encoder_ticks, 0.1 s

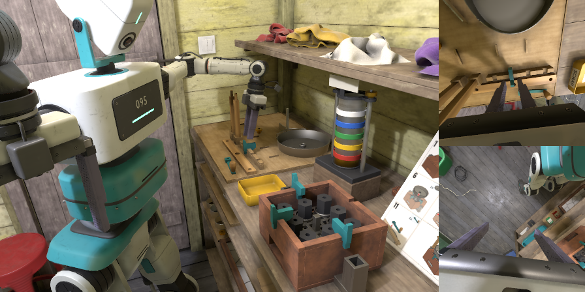R joints 43 112 -9 125 -55 107 -129, 240 -400 1137, 0 0 -100, 34 94 0, 128. L joints 82 98 -85 104 98 -96 -141, 281 511 938, -17 -12 -98, 55 -84 1, 31. Torso joints 376. Base. Camera 557 -632 1403, -30 87 -40, 95 30 -7
2532,3319,1942,3473,1421,3269,576,128,2983,3168,1083,3229,3166,950,440,31,376,0,0,2048

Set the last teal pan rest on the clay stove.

2532,3319,1942,3473,1421,3269,575,128,2963,3162,1064,3231,3153,984,443,31,376,0,0,2048
